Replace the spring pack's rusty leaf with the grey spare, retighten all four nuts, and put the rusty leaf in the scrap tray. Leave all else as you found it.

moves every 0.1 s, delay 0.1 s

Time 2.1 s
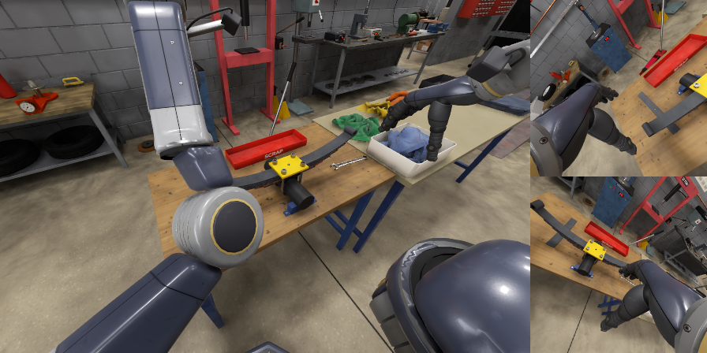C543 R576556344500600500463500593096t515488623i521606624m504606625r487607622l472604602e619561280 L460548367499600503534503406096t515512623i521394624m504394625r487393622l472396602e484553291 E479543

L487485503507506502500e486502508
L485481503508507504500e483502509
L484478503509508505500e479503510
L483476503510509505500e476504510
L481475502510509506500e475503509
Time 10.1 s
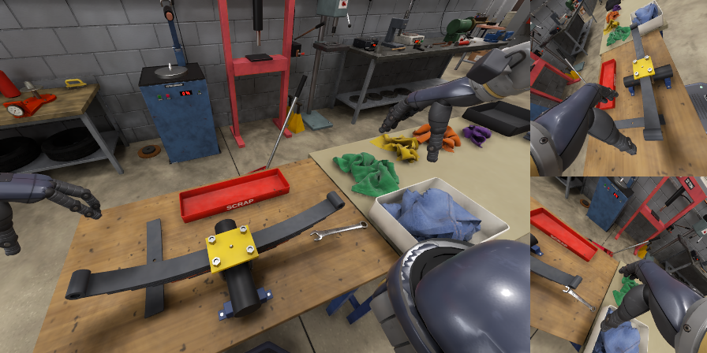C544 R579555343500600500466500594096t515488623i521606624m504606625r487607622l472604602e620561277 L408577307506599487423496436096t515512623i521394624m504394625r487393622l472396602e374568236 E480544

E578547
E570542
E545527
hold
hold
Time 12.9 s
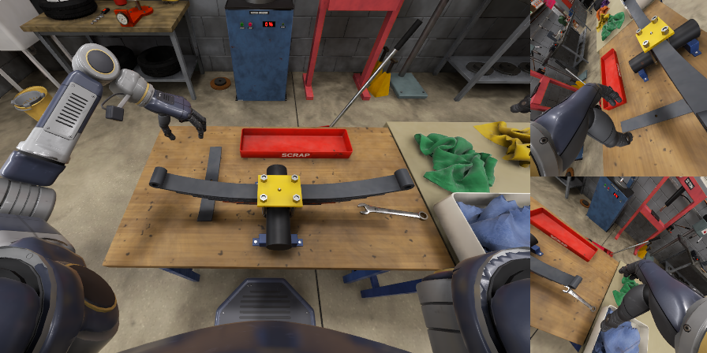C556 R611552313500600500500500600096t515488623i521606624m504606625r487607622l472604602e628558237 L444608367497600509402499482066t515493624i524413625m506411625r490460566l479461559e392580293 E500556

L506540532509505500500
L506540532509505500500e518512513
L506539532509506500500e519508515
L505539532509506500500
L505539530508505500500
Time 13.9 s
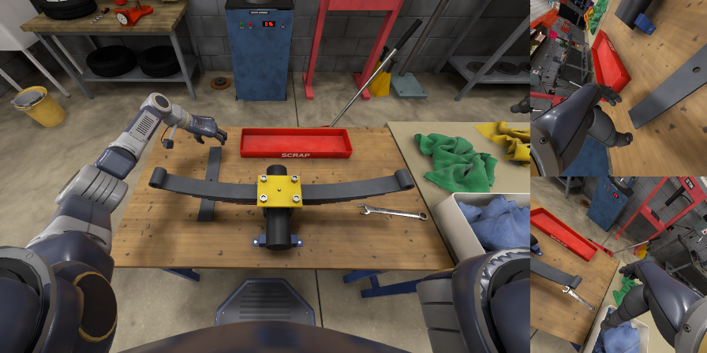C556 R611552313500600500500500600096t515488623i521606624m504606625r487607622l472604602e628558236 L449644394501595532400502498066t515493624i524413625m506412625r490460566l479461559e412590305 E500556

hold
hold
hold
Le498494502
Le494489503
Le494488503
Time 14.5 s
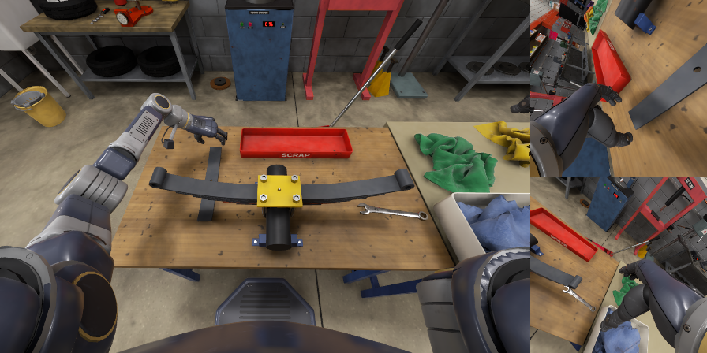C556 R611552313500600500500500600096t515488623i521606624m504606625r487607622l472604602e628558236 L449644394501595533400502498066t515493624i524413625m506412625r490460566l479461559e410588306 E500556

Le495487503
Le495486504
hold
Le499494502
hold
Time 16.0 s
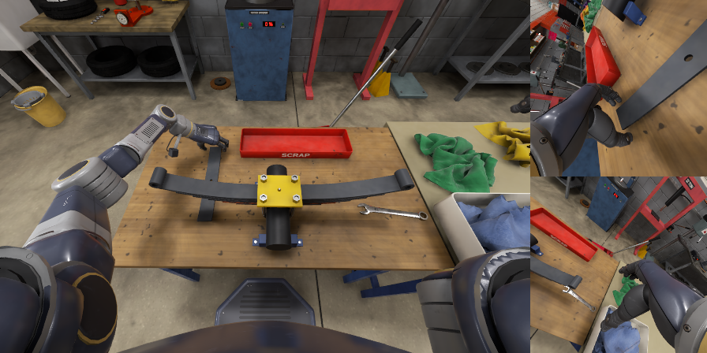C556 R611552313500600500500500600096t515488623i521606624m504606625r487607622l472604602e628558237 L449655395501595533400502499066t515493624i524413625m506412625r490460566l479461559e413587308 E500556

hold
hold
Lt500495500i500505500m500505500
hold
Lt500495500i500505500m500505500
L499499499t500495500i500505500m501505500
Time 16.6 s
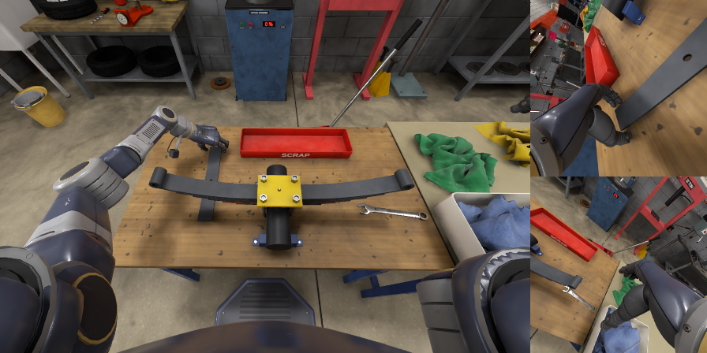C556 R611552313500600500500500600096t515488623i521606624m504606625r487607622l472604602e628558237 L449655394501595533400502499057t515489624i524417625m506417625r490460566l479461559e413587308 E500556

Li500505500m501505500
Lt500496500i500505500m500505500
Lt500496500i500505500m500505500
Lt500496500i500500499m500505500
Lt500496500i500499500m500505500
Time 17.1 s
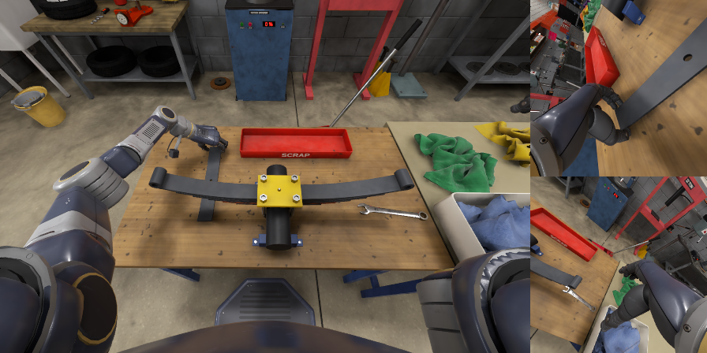C556 R611552313500600500500500600096t515488623i521606624m504606625r487607622l472604602e628558237 L449655394501595533400502499046t515484624i524423625m506423626r490460566l479461559e413587308 E500556

Li500503500m500502500
Lt500487498i499508499m500506498r500499498l500500498
Lt501479496i499512499m499510497r500500497
L497499499500498500500t501477495i499511498m499511496r500500497l501500497
L491498497500495500500t502476495i499512498m499512497r500500497
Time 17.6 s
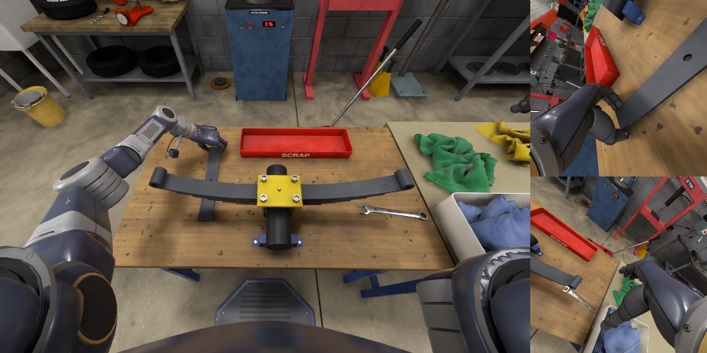C556 R611552313500600500500500600096t515488623i521606624m504606625r487607622l472604602e628558237 L449655394501595533400502498043t515482624i524424625m506425625r490460563l479461557e412587307 E500556

L486497496500493500500i499513498m500512497r500500497l501499498
L484497495500492500500r500500497l500500498
L479498493500490500500t502480495m500510497r500500497l500500498e482499487
L472500490500487500500t502484496i499511498m500509497l500500498e477499481
L467501487500484501500r500499497l500499498
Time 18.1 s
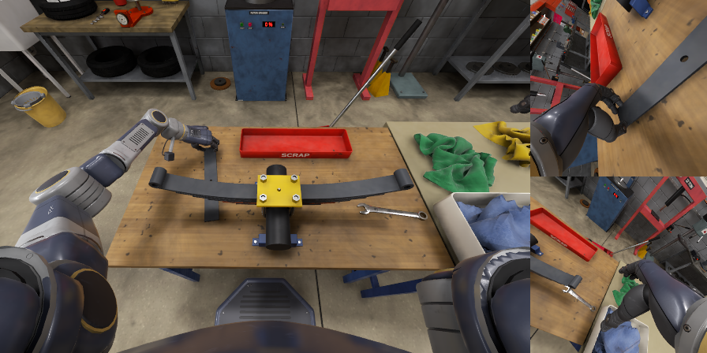C556 R611553313500600500500500600096t515488623i521606624m504606625r487607622l472604602e628558237 L439653392495594533402502480015t516463620i523430625m506436622r491460559l479461554e402587300 E500556

L466501483500483500500t500496499l500499498
L466500480499482500500
L473500483499485500500r499499499l500499499
L487500491500493500500l500499499
Lr499499499
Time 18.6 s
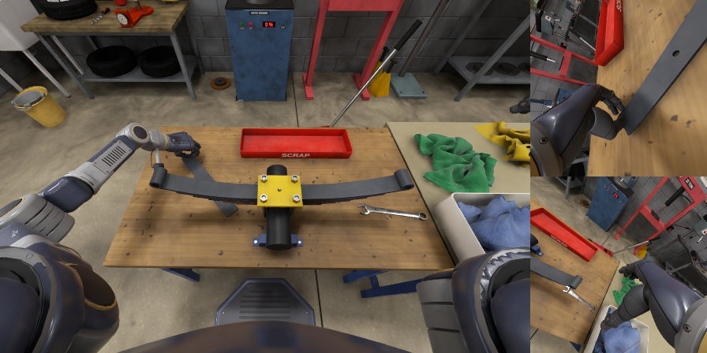C556 R612552313500600500500500600096t515488623i521606624m504606625r487607622l472604602e628558237 L425653384487595530411502454007t517459619i522436624m506437622r490459557l478459552e392588287 E500556

Lr500498499l500499499
L500499499500500500500
L499499499t500493499i500507499m500508500
hold
Li500507499
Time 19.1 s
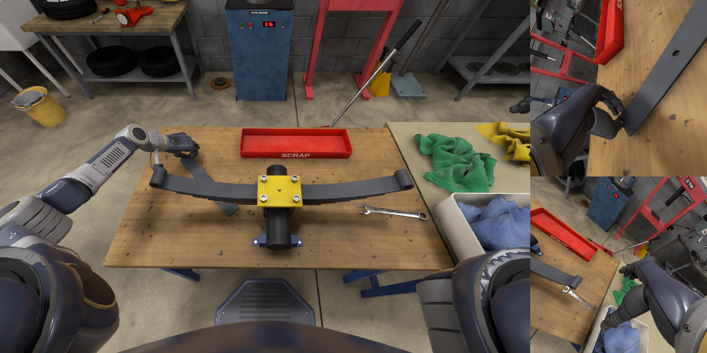C556 R611553313500600500500500600096t515488623i521606624m504606625r487607622l472604602e628558237 L424653384487595530411502454000t517454619i523441623m506443622r490457556l478458551e392588286 E500556

Lm500502499
hold
Lt500506502i500499500m500497501r500499498l500499499
Lt499509504i500499502m500498503l500499498
Lt499508505i501498502m500498504r500503511l501503509
Lt499505504i501500502m500500503l501504510
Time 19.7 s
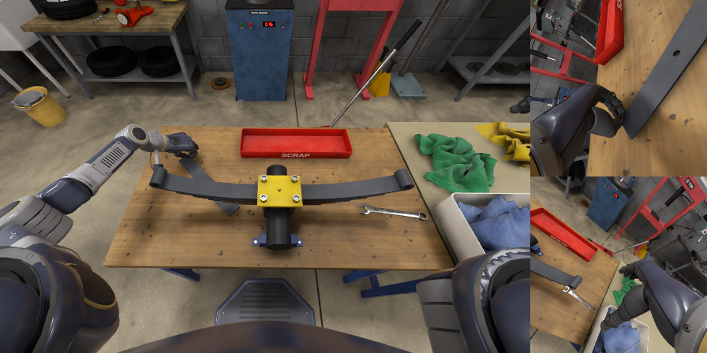C556 R611553313500600500500500600096t515488623i521606624m504606625r487607622l472604602e628558237 L424653384487595530411502454001t516458621i523442624m506442624r490456554l478457549e392588286 E500556

Lt499502503i501503501m500503501
Lt499500502i500504500m500505500
L499501499t499511501i500496500m500495500
L499497500t499523500i500485499m500485499
L498492500t500535499i500479500m500478500
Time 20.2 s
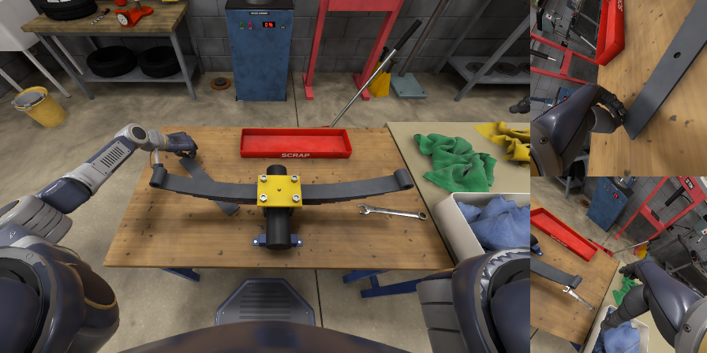C556 R611553313500600500500500600096t515488623i521606624m504606625r487607622l472604602e628558237 L425653384487595529411502454004t515462624i524442625m506442626r490460566l479461560e391588287 E500556

L498488499498497498500t501534498i500475500m500478500
L497488498495494496500t500518499i500481500m500481500
L495492497492492494500t500505501
L494495497491490493500
L494496498490489493500t500498501
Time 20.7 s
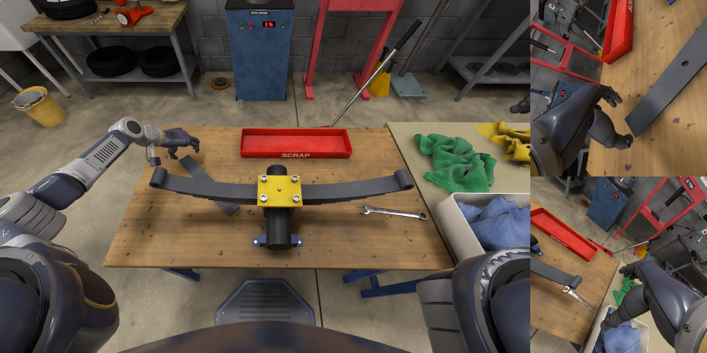C556 R611552313500600500500500600096t515488623i521606624m504606625r487607622l472604602e628558237 L423648383491598519416503445067t515496624i524413625m506413625r490460566l479461560e391585287 E500556

L494496498490489493500
L494497498490490493500
L495498497492492494500
L497498498496495497500
Le500496503
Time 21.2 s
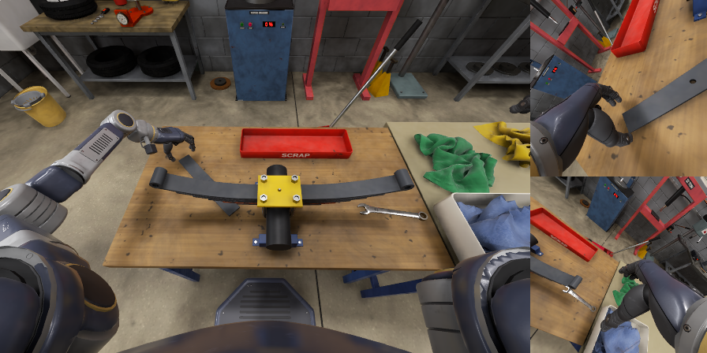C556 R611553313500600500500500600096t515488623i521606624m504606625r487607622l472604602e628558237 L421647382501600502428502431066t515494625i524413625m506412625r490460566l479461560e391583290 E500556

hold
L500499499500500500500
L500500499
hold
L500502499
L499509499
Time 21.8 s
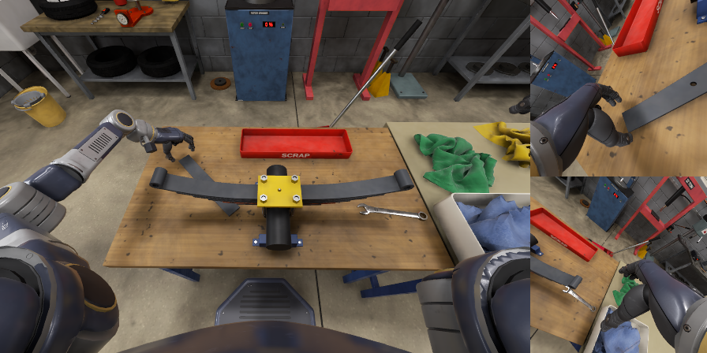C556 R611553313500600500500500600096t515488623i521606624m504606625r487607622l472604602e628558237 L420647382501600501428502430066t515494625i524413625m506412625r490460566l479461560e391582290 E500556

L499516498
L500515498
L500511499
L500508499
L500507499
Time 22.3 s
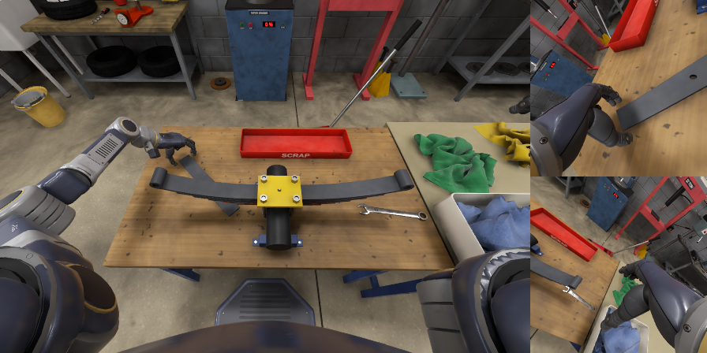C556 R611553313500600500500500600096t515488623i521606624m504606625r487607622l472604602e628558237 L420654382501600501428502430066t515494625i524413625m506412625r490460566l479461560e394586290 E500556

L500504499
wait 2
Li500502500m500501500
Lt500496500i500506500m500505500
hold
Li500506500m500505500
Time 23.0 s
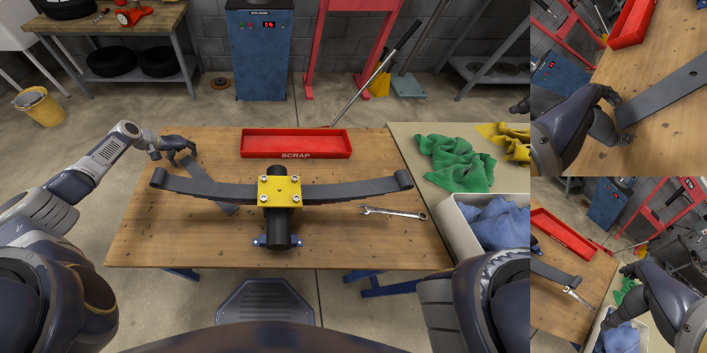C556 R611553313500600500500500600096t515488623i521606624m504606625r487607622l472604602e628558237 L420656382501600501428502430062t515493625i524416625m506415625r490460566l479461560e394587290 E500556

Lt500497500i500505500m500505500
Lt500496500i500505500m500505500
Li500505500m500505500
Lt500496500i500505500m500505500
Lt500496500i500499500m500505500
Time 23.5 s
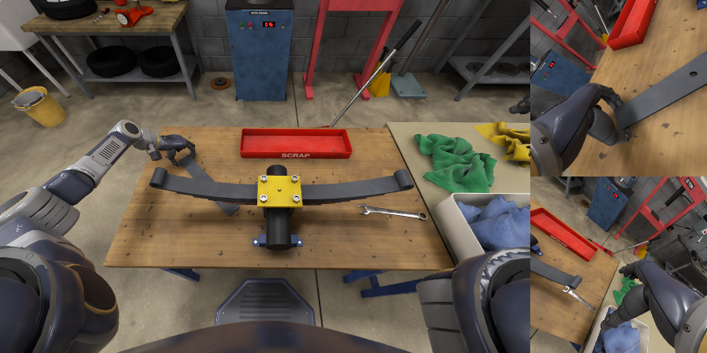C556 R611553313500600500500500600096t515488623i521606624m504606625r487607622l472604602e628558237 L420656382501600501428502430048t515487625i524424625m506423625r490460566l479461560e394587290 E500556

Lt500496500i500498500m500505500
Lt500499500i500501500m500501500
Lt500489498i499507499m500505498r500500498l500500499
Lt501479496i499512498m500509497r500500497l501500497
Lt502474494i499513498m500512496
Lr500500497l501499497
Lt502474494i499514497m500514496r500500497l501500497
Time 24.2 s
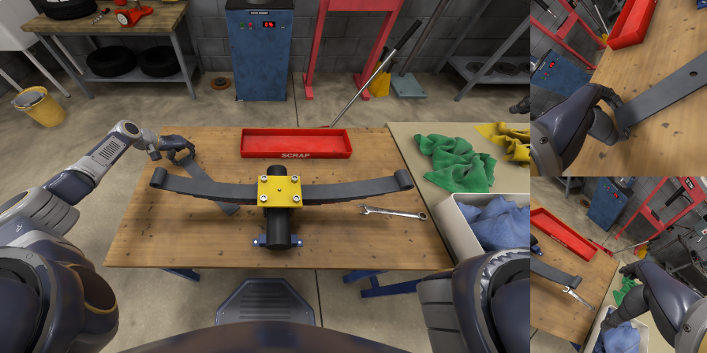C556 R611553313500600500500500600096t515488623i521606624m504606625r487607622l472604602e628558237 L420656382501600501428502430043t515483624i524425625m506425625r490460563l479461557e394587290 E500556

L500497499
L497497497500499500500r500500497l500500498
L494496493500496500500
L492496491500494500500r500499497l500500498e490496489
L491496490500494500500
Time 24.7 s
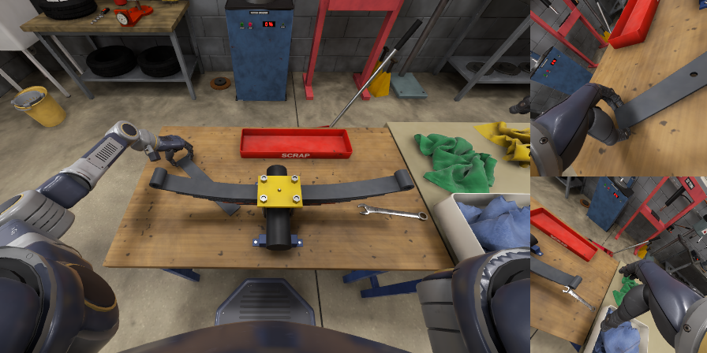C556 R611553313500600500500500600096t515488623i521606624m504606625r487607622l472604602e628558236 L419655380501600501431502427043t516484624i524426625m507426625r490460560l479461554e393587288 E500556

L490496488500493500500r500499498l500499498
L489497485500491500500
L487498482500489500500
L484499478500487500500r499499499l500499499
L484498476500486500500e486494471
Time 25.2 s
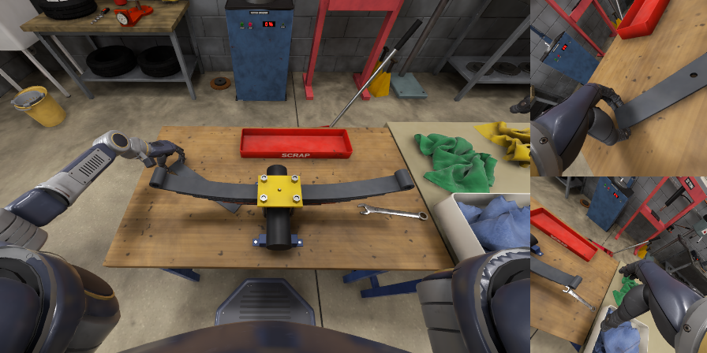C556 R612552313500600500500500600096t515488623i521606624m504606625r487607622l472604602e628558236 L411654371501600501448501415043t516484624i524426625m507426625r490459557l479459552e385585275 E500556

L485498475500486500500e487491472
L485499474500485500500r500499499l500499500e489492472
L486499474500485500500e490491472
L486498473500485500500e491490473
L486498473500485499500e494493473
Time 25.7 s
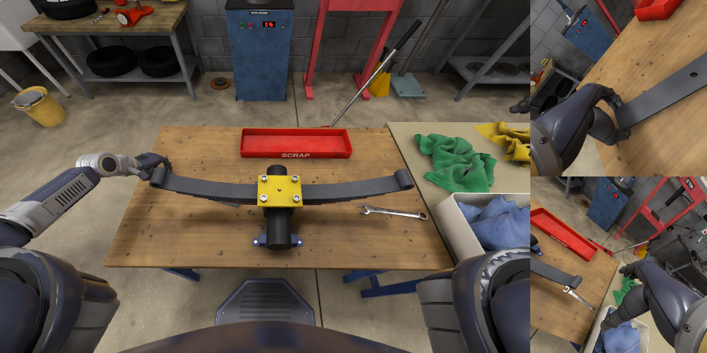C556 R612552313500600500500500600096t515488623i521606624m504606625r487607622l472604602e628558237 L403654357500600502474501404043t516484624i524426625m507426625r490457556l478458551e378580259 E500556

L487498472500485499500e496495471
L487499472500485500500
L486499472500486500500
L484499472500486500500
L481499474499488500500
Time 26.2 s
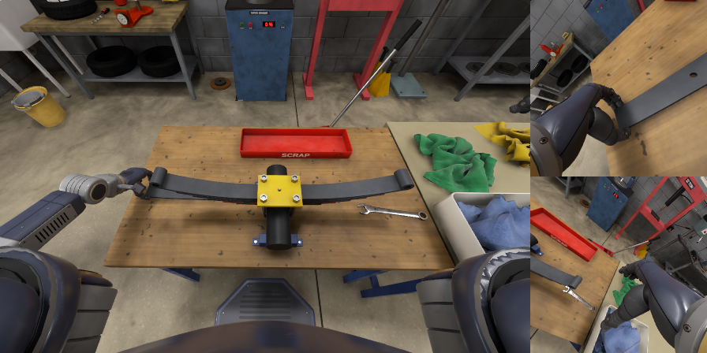C556 R611552313500600500500500600096t515488623i521606624m504606625r487607622l472604602e628558237 L397654344500600502499502400043t516484624i524426625m507426625r490457556l478458551e378580245 E500556

L478499478500490500500
L477500487500494500500
L478500497499500500500
L481501504499503500500e494487509
L486502506500504500500e495490510
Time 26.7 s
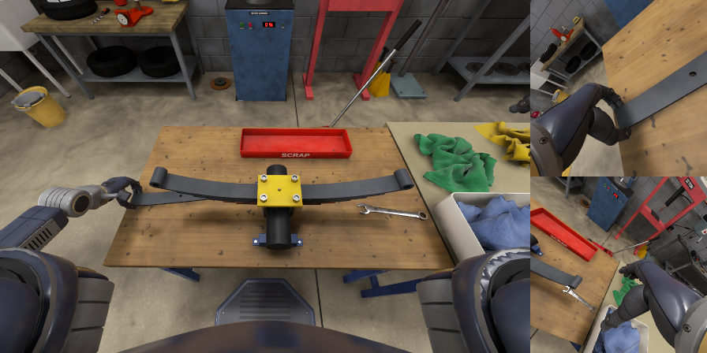C556 R612553313500600500500500600096t515488623i521606624m504606625r487607622l472604602e628558237 L385655337500600501509501400043t517484624i524426625m507426625r490457556l478458551e378579237 E500556

L492501504e497495507
L495499501e499498502
Le500500501
hold
hold
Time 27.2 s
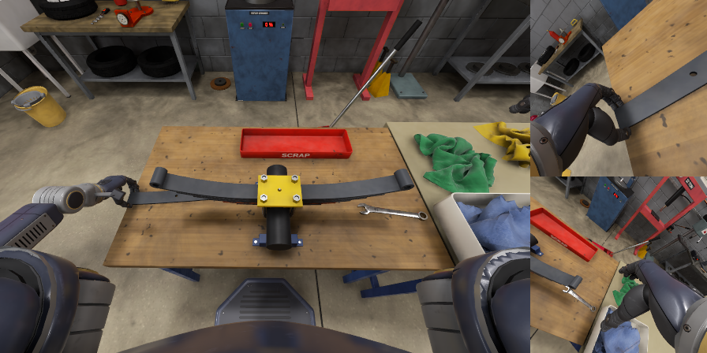C556 R612552313500600500500500600096t515488623i521606624m504606625r487607622l472604602e628558237 L383655338500600501507501400043t516484624i524426625m507426625r490457556l478458551e378578238 E500556

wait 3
L502498500
hold
hold
L501499499
Rm500498500
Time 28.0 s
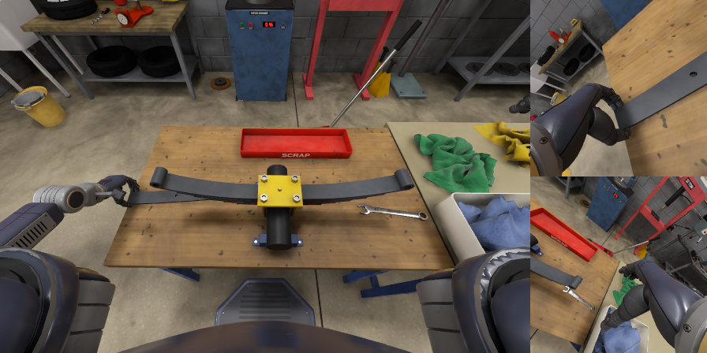C556 R612552313500600500500500600096t515488623i521606624m504606625r487607622l472604602e628558237 L383655339500600501507501400043t516484624i524426625m507426625r490457556l478458551e378578238 E500556

Ri498500500m500481499r500489501l500498501
Ri496500500m500456485r500458494l502476507
Ri495500500m502444462r502436467l506446496
Rm502458456r503448447l507438468
Ri498500500m502481468r502477454l504461454
Rr501497475l502488462
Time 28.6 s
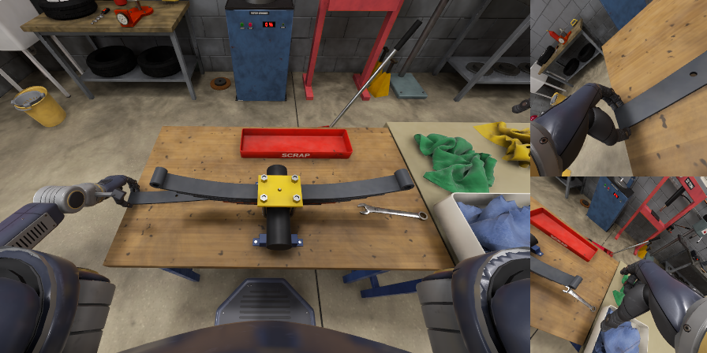C556 R612552313500600500500500600072t515488623i516604624m506546586r490540581l478542588e628558237 L383655339500600501507501400043t516484624i524426625m507426625r490457556l478458551e378578238 E500556

Rm500498493r500500493
Rt500501500i499499500m500500495r500499497 Lt500475495i499512498m499512497
Rt500509501i499491501l500500498 L500499499t500488498i499506499m499506498
Rt500512501i500489501r500500499 Lt500501500i500499500m501500500
Rt500514499i500485496 Lt500502500i500498500m500499500
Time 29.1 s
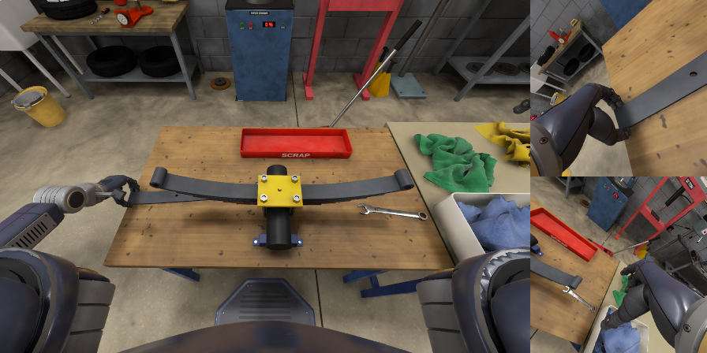C556 R612552313500600500500500600064t515493624i515599625m506544574r490540567l479539560e628558237 L383655339500600501507501400044t516484624i524426625m506426625r490457556l478458551e378578238 E500556

Rt500512494i500487490 Lt500502500i500497500m500497500
Rt500513487i501485483 Lt500503500i500496500m500496500
Rt500512484i501489486 Lt500506500i500493500m500492500r500501502l500501502
Rt501511488i501490493 Lt500504500m500494500r500501504
Rt501511494 Lt500502500r500503505l501502506
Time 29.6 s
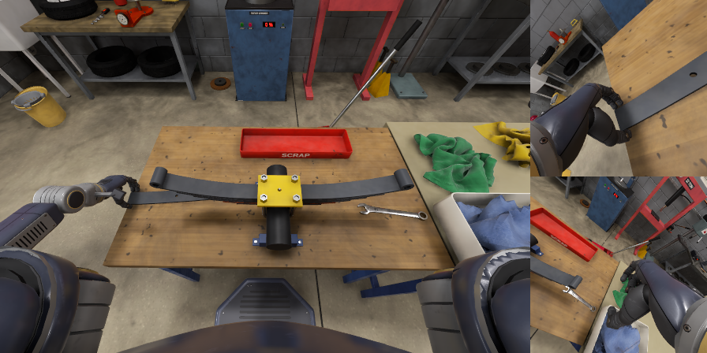C556 R612553313500600500500500600032t516514610i516577608m506544574r490540566l478539560e628558237 L383655339500600501507501400056t516490625i524419625m507419625r490458557l478459552e378578238 E500556

Rt500506497i500496498m500500499r500500499l501500499 Lt499499500r500501506l501501503
Rt500503499i500496499m501500500r500501500l501500500 Li499499500r500500504l501502504
Rt500501500i500497500r500501500 Lr500499503l501501503
Rt501501500i500498501r500500501 Lr500500502
Rt501502500 Lr500500502l500500502
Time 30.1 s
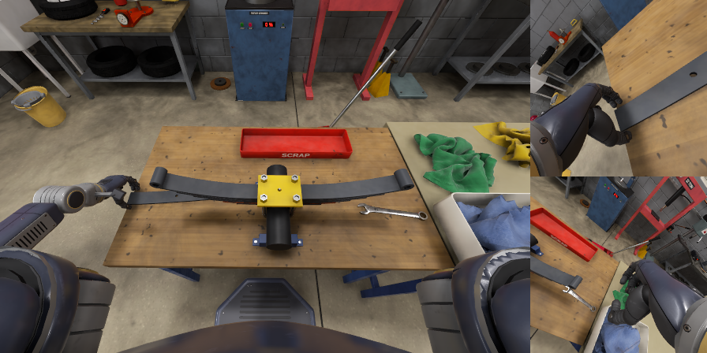C556 R612553313500600500500500600020t516522607i517570608m507544574r490541566l479539560e628558237 L383655339500600501507501400058t515490625i523416625m507417625r490459564l479461558e378578238 E500556

Rt501505498i501494498m499500499r500500499l500500499
R500507501t501511497i502488496m499500497r500500497l500500497 L501492499501501501500r500500501
R499519504t500500501i500501500m499500500r500500499l500500499 L503481499501502501500
R499528506501501500500m500500501r500500501l500500501 L507473499500506500500e495480500
R499531507501502500500 L513469500499512500500
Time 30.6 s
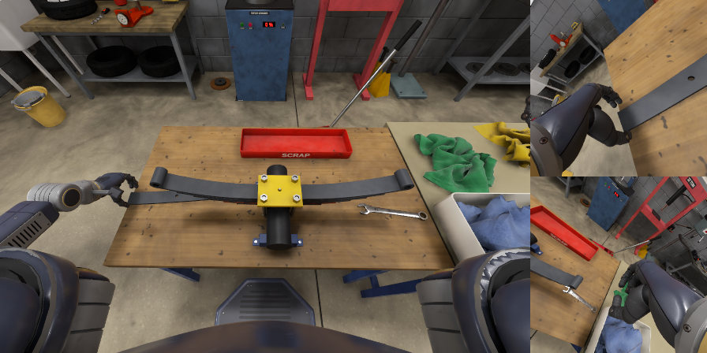C556 R611560315500600500501500600014t517527606i518567607m506544573r490540565l479539559e628564237 L385648339500600502502502400058t515490625i523416625m507417625r490459566l479461559e377573238 E500556

R499533507l500500501 L518471500500516500500
R498534508501501500500t500499500e495524496 L519475499500517499500
R498534508e494524494 L519478499500518499500
R499534507501502500500 L519480499500518500500
R499535507501502500500e490532501 L519481499500517500500
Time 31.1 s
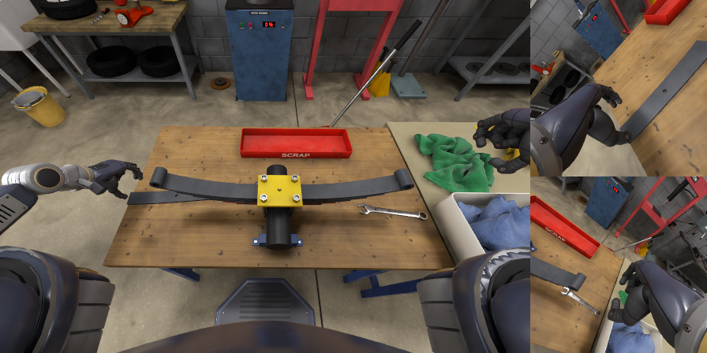C556 R610579320500600501503499600018t517524607i517569607m506544574r490540566l479539560e625577235 L395634339500600502470502405058t515490625i523416625m507417625r490459566l479461559e376568238 E500556

R498535506501502500500e487537505 L519482499499517500500
R498535506e485536504 L519482499499517500500
R498535505501501499500e481538503 L519482500500517500500
R499535504502502499500e474543507 L518482499500517500500
R498535504e469545509 L518482499500518500500
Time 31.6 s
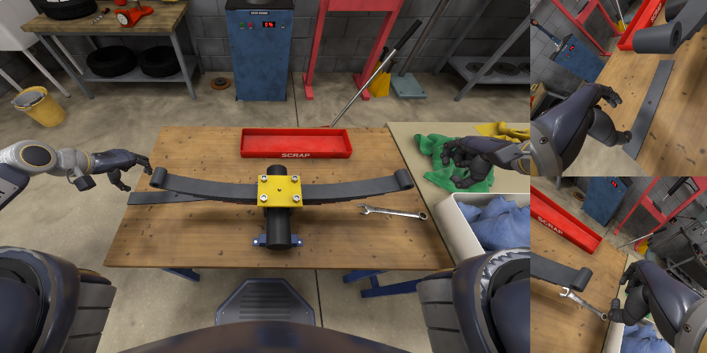C556 R610599324500600503507497600018t517524607i517569607m506544574r490540566l479539560e614599238 L405624339500600501440501420058t515490625i523416625m507417625r490459566l479461559e375566243 E500556

R498536504501502500500e465542510 L519482499500518499500
R499536504501502500500e462539509 L519482499499517499500
R499535503501502500500e459536509 L519482499499517500500
R499535502501502499500e455532508 L519482499500517500500
R499536501501502499500e452528508 L519482499500517500500
